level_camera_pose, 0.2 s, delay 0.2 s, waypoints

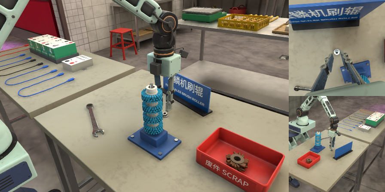R 48 413 673, 0 100 -1, 71 0 -70, 30. Base. Camera 468, -3 49 87, 100 6 0
R512603418500600499571500430030 B500500500

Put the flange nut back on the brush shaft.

R512609418500600500572500431031
